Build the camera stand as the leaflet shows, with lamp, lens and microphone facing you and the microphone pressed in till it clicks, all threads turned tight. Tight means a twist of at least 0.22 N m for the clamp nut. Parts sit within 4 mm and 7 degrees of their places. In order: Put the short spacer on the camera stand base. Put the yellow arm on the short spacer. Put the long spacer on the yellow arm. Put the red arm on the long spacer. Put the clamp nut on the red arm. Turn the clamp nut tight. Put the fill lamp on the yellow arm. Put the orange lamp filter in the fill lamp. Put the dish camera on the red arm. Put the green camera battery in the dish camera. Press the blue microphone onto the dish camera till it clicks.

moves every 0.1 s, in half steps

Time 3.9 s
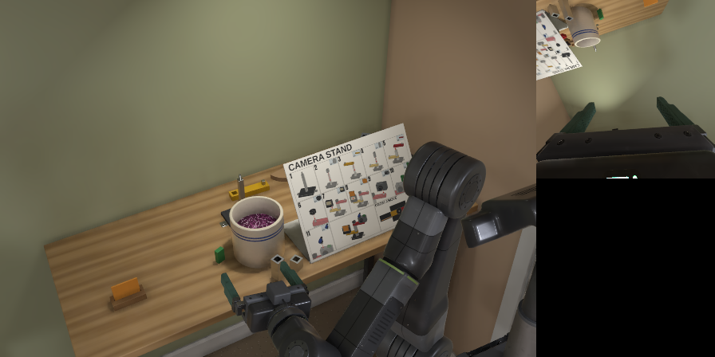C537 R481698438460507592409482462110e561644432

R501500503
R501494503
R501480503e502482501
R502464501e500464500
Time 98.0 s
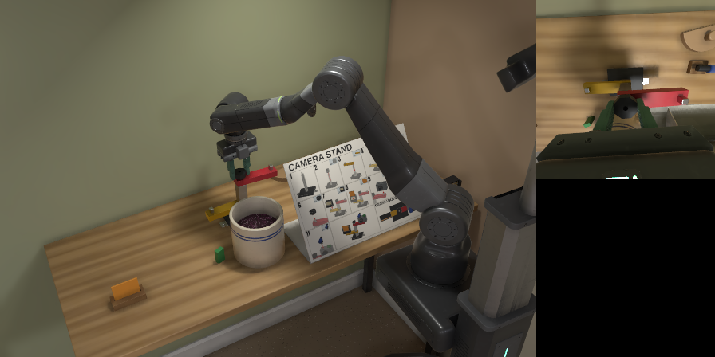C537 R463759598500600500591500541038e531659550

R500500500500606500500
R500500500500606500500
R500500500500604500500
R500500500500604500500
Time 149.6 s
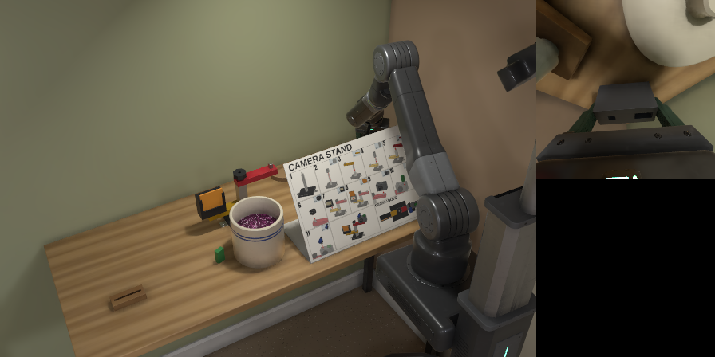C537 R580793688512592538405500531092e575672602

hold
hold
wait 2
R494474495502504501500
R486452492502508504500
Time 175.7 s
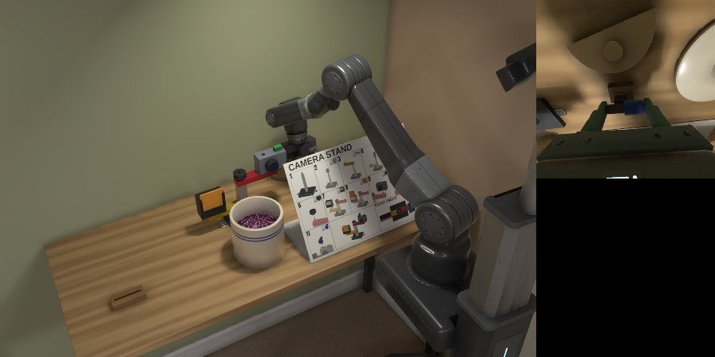C537 R513788634510597476592500540064e541673585

R488432496509518507500
R485436493511524509500
R482446494510528510500
R481448492510532510500
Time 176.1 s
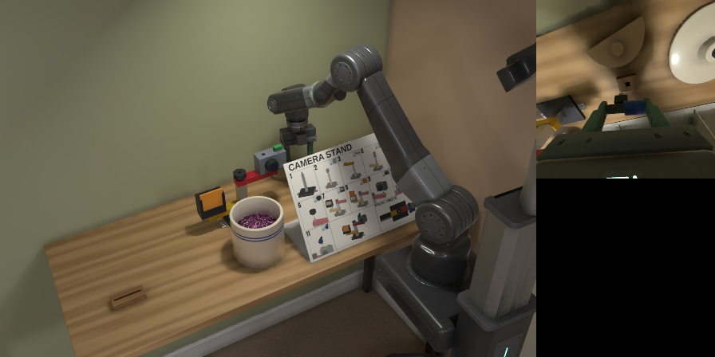C537 R509775633501599483597504524064e546663578

R479446491510534510500
R480444489508532509500
R480444489507532508500
R479446488507534508500
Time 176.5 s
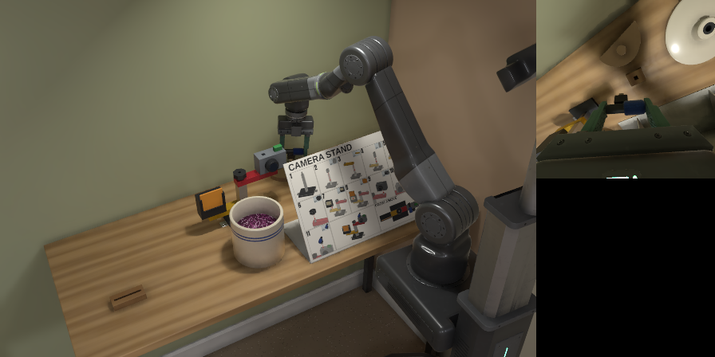C537 R505765632492599489600509503064e551655570

R479446488504534508500
R480444487502534507500
R480444484502536507500
R478442483499536507500
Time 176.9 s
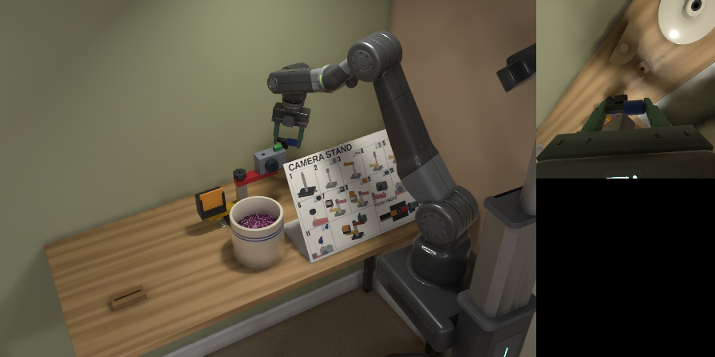C537 R499752629484599496595515474064e555649563

R480442484498536506500
R479446481495536503500
R477450474493534505500
R474458469492534504500
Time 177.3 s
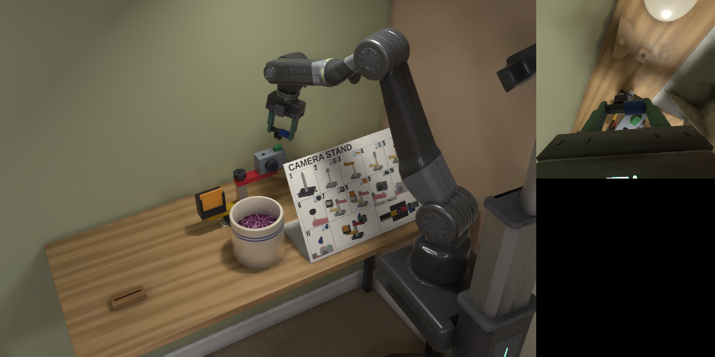C537 R495741625480598498586516451064e557645557

R471466462490536503500
R471476456489536501500
R469482455486534502500
R470488454484532500500
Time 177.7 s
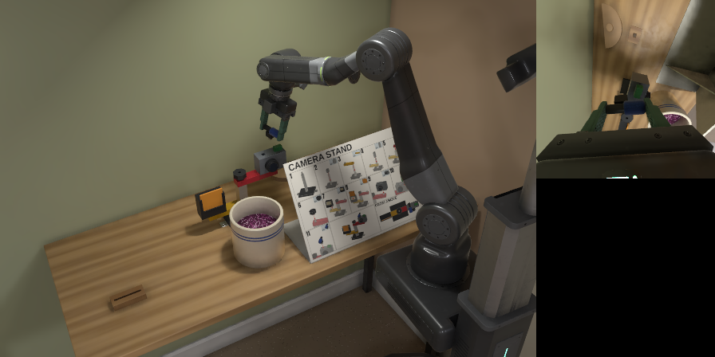C537 R487734616478597496567512427064e557644553

R474492456484532500500
R480496461486530499500
R488504467486524499500
R493514477490516500500
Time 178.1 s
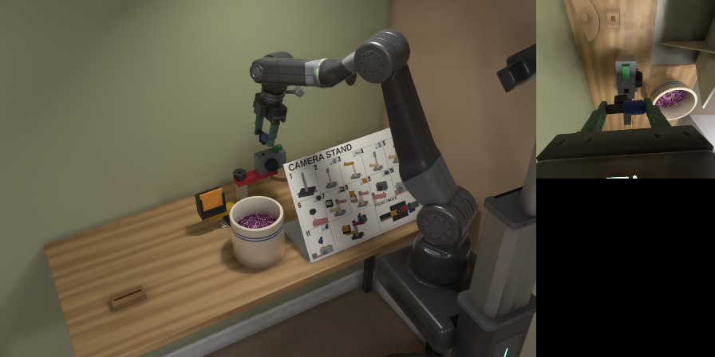C537 R482734607477597490549503413064e556644551

R498518486494510501500
R502512494
hold
R504498498500500500500
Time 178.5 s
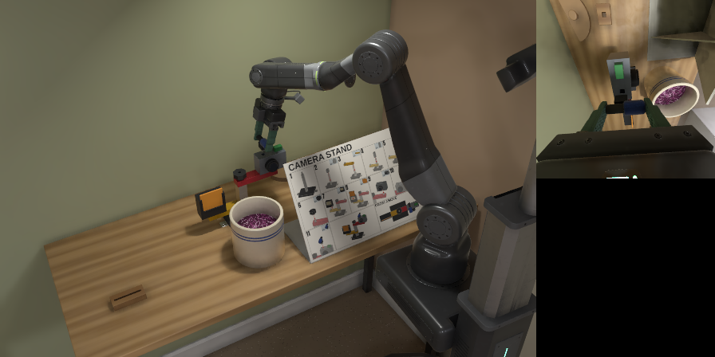C537 R481737606476596488545500411064e555644551

hold
hold
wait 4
R503506500
R504512498
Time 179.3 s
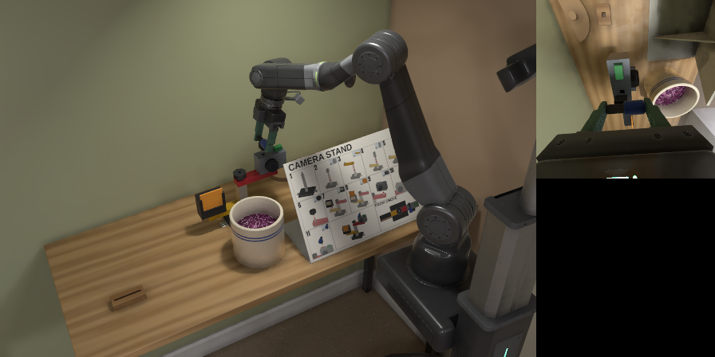C537 R482738606476597488545500411064e555644551

R504514498
R501510498
R501508498
R504508498
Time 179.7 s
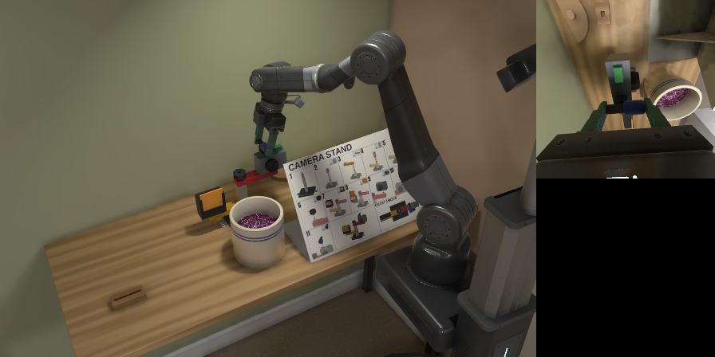C537 R482741606477597488545500411064e554645551

hold
hold
hold
R501504498
R501510498
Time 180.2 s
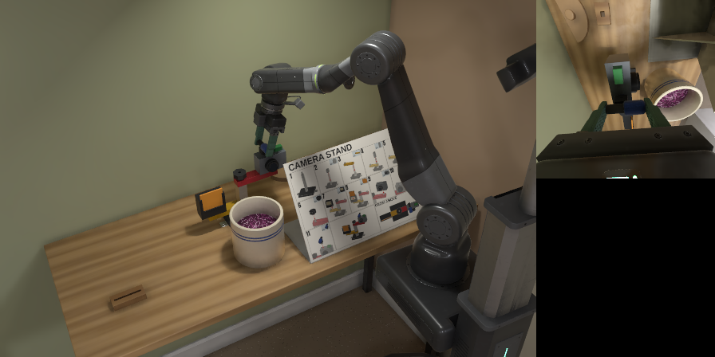C537 R482742606476596488545500411064e554645552

R501514498
R501514498
R501518498
R500522497
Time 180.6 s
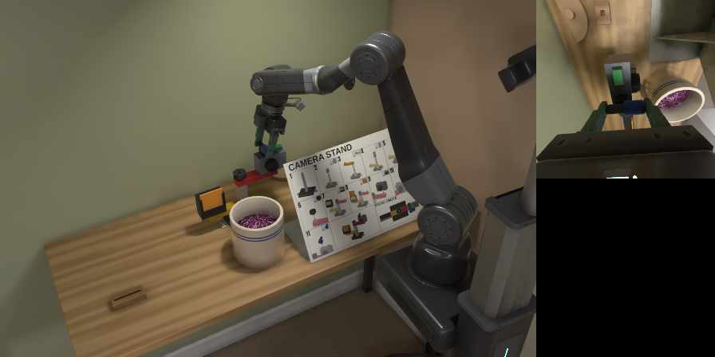C537 R482743606476596489545501411064e553645552

R500522497
hold
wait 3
R501514498
R503506500
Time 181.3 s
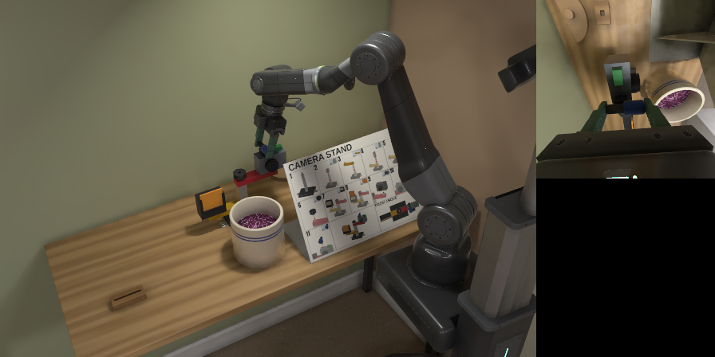C537 R482743606476596489545501411064e553645552

R503498500
R503492500
hold
hold
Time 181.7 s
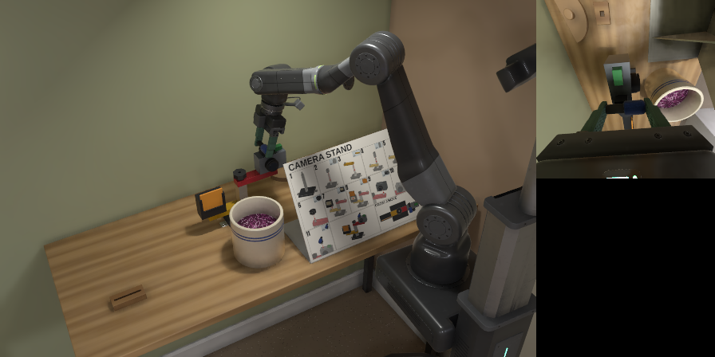C537 R482742606477596488545500411064e554645552

hold
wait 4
R503500500
R503504500
hold
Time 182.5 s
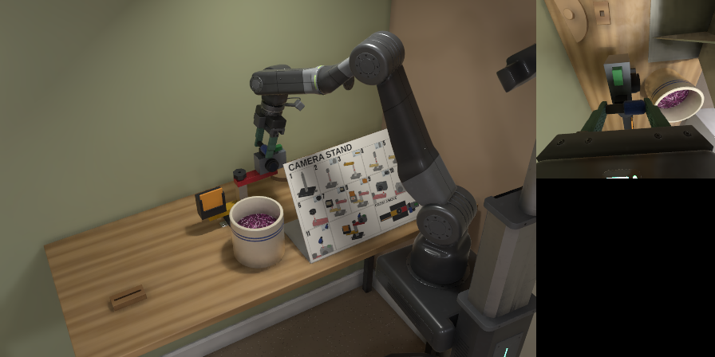C537 R482743606476596488545500411064e553645552

hold
R503500500500500500515
hold
hold
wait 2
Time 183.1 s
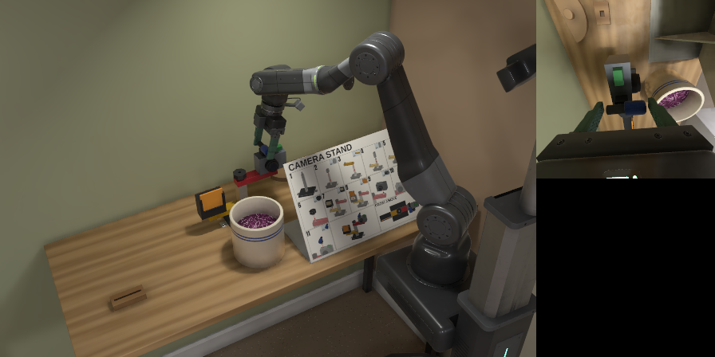C537 R482743606476596488545500411079e553646552

hold
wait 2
R510472500502502501531
R517446501506502502500
R522428497515502507500
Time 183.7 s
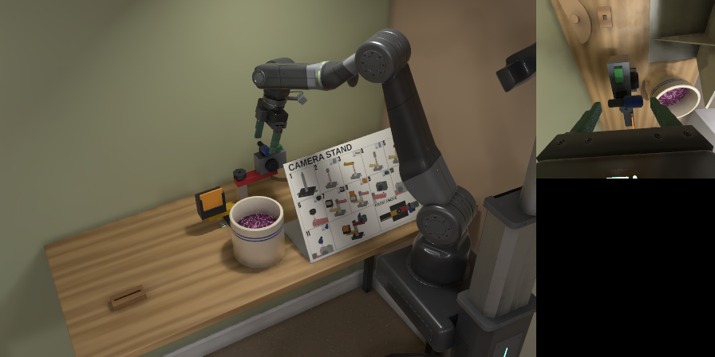C537 R484736606475596492544504410098e556643550

R523426493524504514500
R523428490529506518500
R522434489532504518500
R519438489530504516500
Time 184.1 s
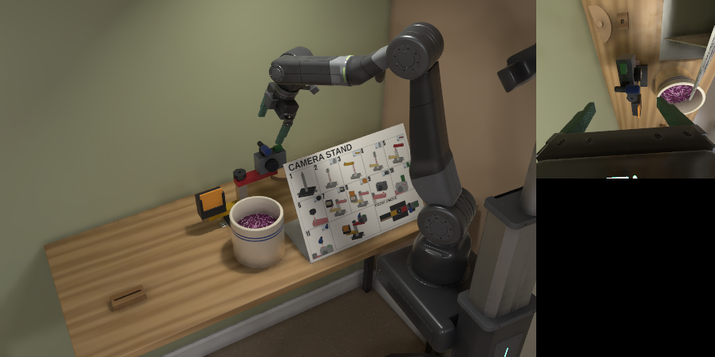C537 R488721604463592514539529413110e571636538

R517440488528504517500
R517448488518502512500
R515460491509500507500
R508478496505500504500
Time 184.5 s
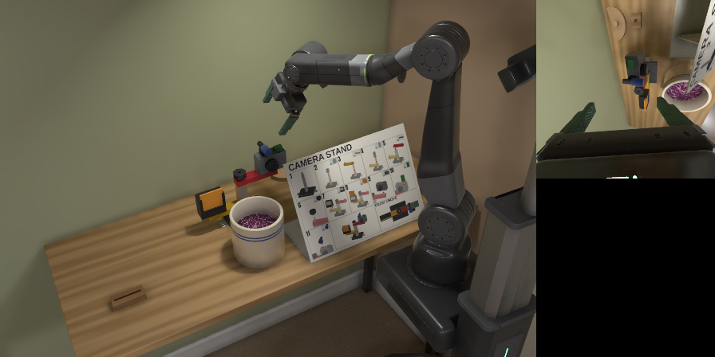C537 R491711602456586525535542416110e582632530

hold
hold
hold
hold
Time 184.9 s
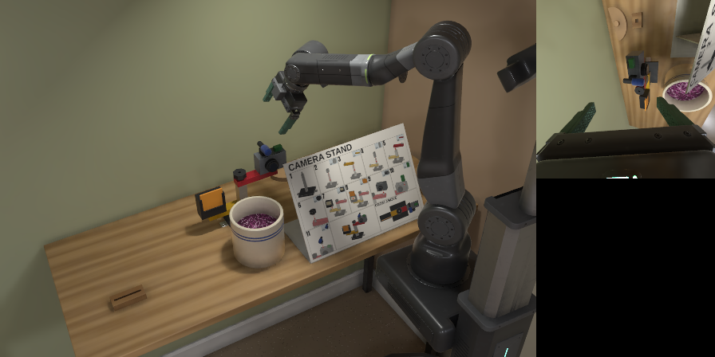C537 R491711602456586525535542417110e583632529

hold
hold
hold
hold
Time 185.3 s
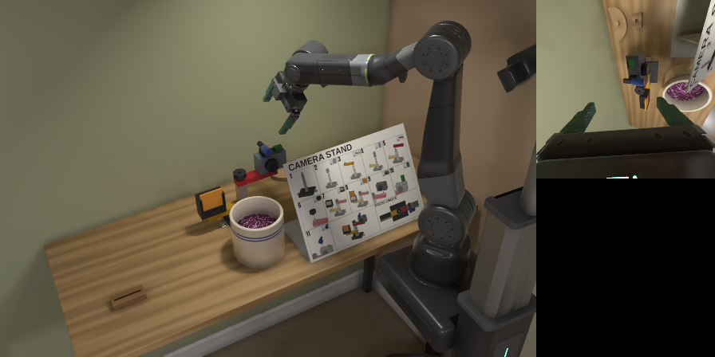C537 R491711602456586525535542417110e583632529

done
